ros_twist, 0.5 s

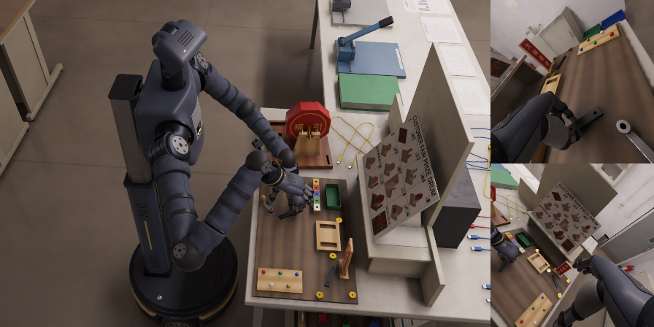R 441 -301 408, 0 0 -100, 97 26 0, 96, tips 15 -12 123, 21 106 124, 4 106 125, -13 107 122, -28 104 102. L 492 -43 24, 1 -2 -100, -51 86 -2, 6, tips 15 -31 125, 16 -59 126, 6 -44 68, -10 -40 60, -21 -40 55. Base. Camera 354 -1231 1535, -4 69 -73, 100 7 2

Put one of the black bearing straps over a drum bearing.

right_twist: {linear: {x: 0.000, y: 0.000, z: 0.000}, angular: {x: 0.00, y: 0.00, z: 0.00}}
right_gripper: {position: 0.096}
right_thumb: {thumb_x: 0.000, thumb_y: 0.000, thumb_z: 0.000}
right_index: {index_x: 0.000, index_y: 0.000, index_z: 0.000}
right_middle: {middle_x: 0.000, middle_y: 0.000, middle_z: 0.000}
right_ring: {ring_x: 0.000, ring_y: 0.000, ring_z: 0.000}
right_little: {little_x: 0.000, little_y: 0.000, little_z: 0.000}
left_twist: {linear: {x: 0.001, y: 0.010, z: 0.072}, angular: {x: 0.00, y: 0.00, z: 0.00}}
left_gripper: {position: 0.000}
left_thumb: {thumb_x: 0.000, thumb_y: 0.000, thumb_z: 0.000}
left_index: {index_x: 0.000, index_y: 0.000, index_z: 0.000}
left_middle: {middle_x: 0.000, middle_y: -0.003, middle_z: -0.008}
left_ring: {ring_x: -0.002, ring_y: -0.003, ring_z: -0.004}
left_little: {little_x: -0.001, little_y: -0.002, little_z: -0.002}
cmd_vel: {linear: {x: 0.000, y: 0.000}, angular: {z: 0.000}}
